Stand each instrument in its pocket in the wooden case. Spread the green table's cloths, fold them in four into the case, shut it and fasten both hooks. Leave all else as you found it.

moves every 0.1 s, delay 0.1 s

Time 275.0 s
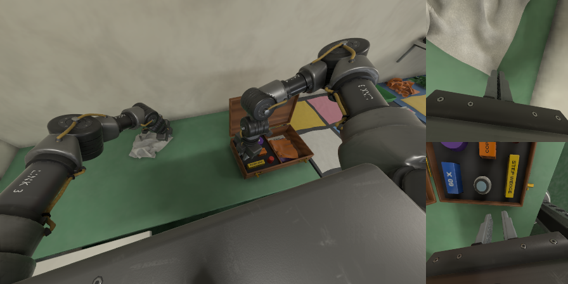C556 R530642329500600500553500415020e581547348 L431669381502593537507463593003e408573307

R491501495500506500500e488501503 L500506500
R496500497500503501500
R499500499
R500500500500500500500
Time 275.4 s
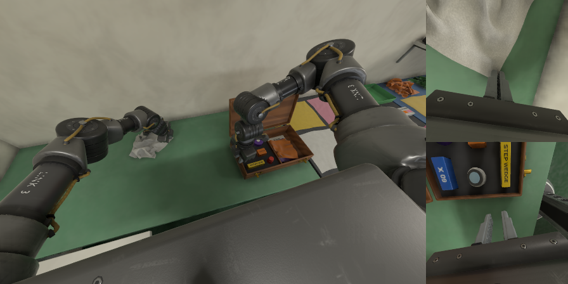C556 R526643327500600500544500410020e576548350 L431672381502593537507463593003e410575307

hold
hold
hold
L500500499
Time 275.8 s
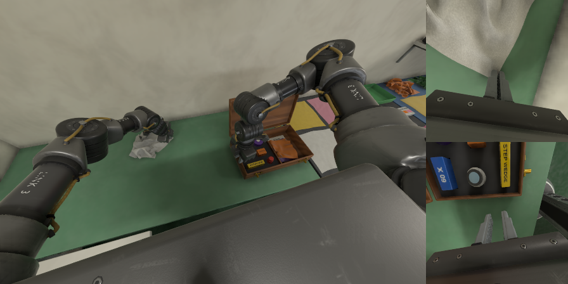C556 R526643327500600500544500410020e575548350 L431672381502593537507463593003e409575307

L500500499
hold
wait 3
L502501500
L506502501
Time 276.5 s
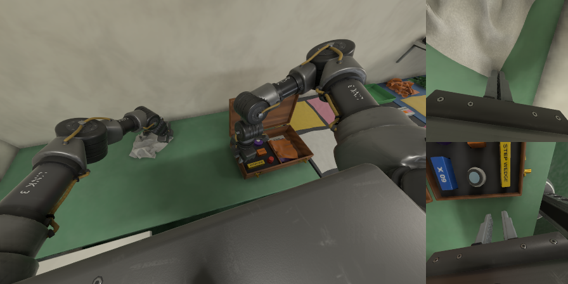C556 R526643327500600500544500410020e575548350 L431672381502593537507463593003e409575307

L512502500500501499500
L518502499500503499500
L523502499500503500500
L528501498500503500500
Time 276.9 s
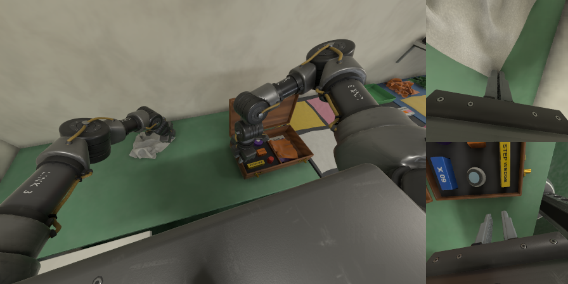C556 R526643327500600500544500410020e575548350 L435673382503593537508462592003e411576307

L531501496500504500500
L530502494
L530502491500503500500
L529502488
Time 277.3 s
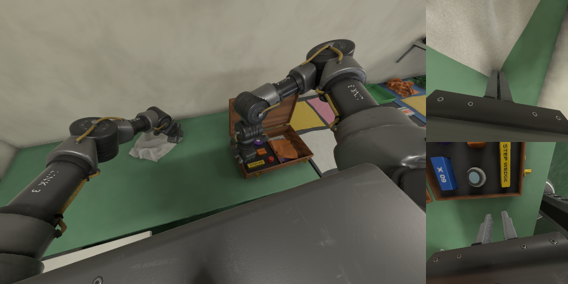C556 R526643327500600500544500410020e575548350 L447673380505593538512462592003e417576308

L528503485
L527504483
L525505481
L523505479
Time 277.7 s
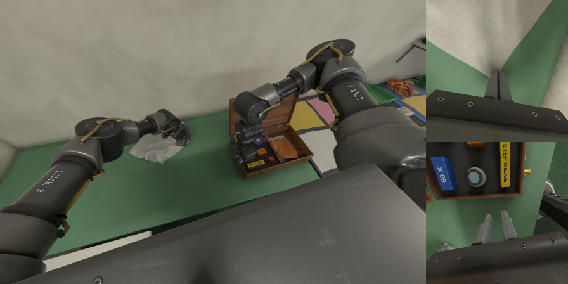C556 R526643327500600500544500410020e575548350 L458673375505592538514462591002e419577308

L522506477
L520508476
L518509474
L516509472
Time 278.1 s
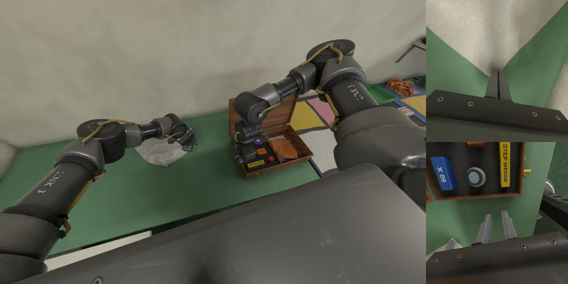C556 R526643327500600500544500410020e575548350 L467673366505592538514461591001e420578308

L514510471
L514511471
L514512470
L514513469
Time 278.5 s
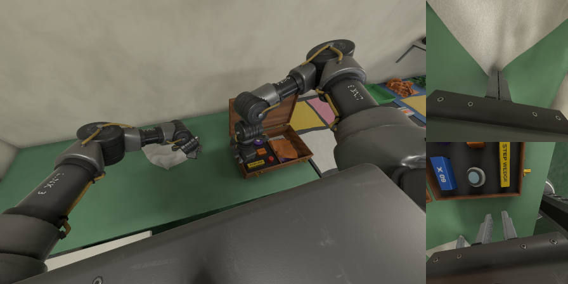C556 R526643327500600500544500410020e575548350 L473673356505592539513461591000e419580307

L514513469497501500500
L514513469
L514514469
L513514469
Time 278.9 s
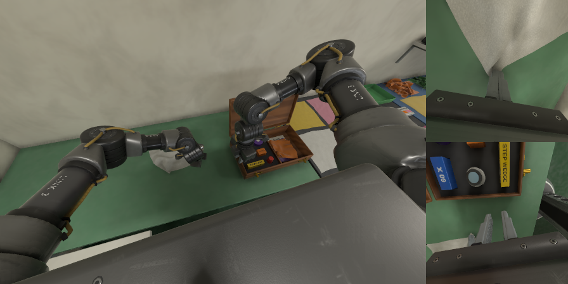C556 R526643327500600500544500410020e575548350 L479673345505592539514461591000e419583307

L513514470
L511514473
L509513477
L506512482
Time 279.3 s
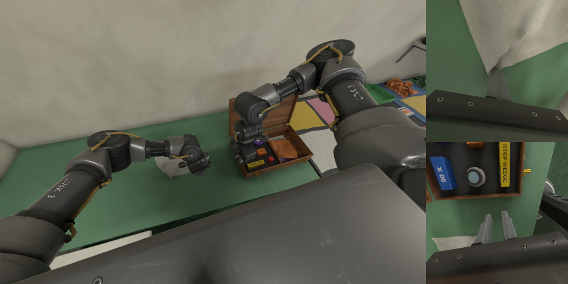C556 R526643327500600500544500410020e575548350 L484673334505592539514460591000e422586305

L504512487
hold
hold
hold
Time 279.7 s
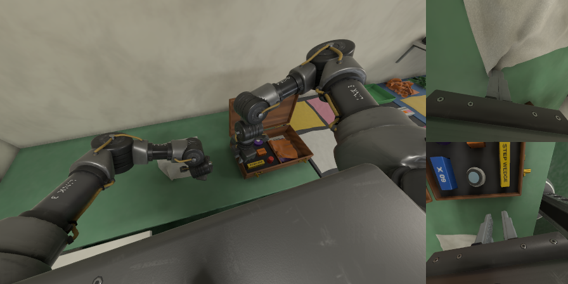C556 R526643327500600500544500410020e575548350 L486673330505592539514461591000e423587305

R500501501500500500512 L500506496
L499499496
L499489498
L498479500499499499500
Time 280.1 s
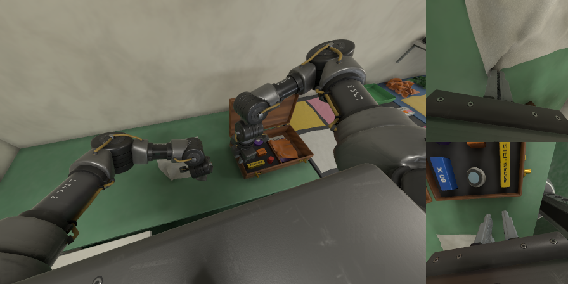C556 R526643327500600500544500410029e575548350 L486672328505593537514462592003e423587304

L494474499498496499500e495480509
L487475497497493499500e495470512
R497501500500501500500 L482484497496490498500e492473509
R494503500 L479494497495488498500e488478506
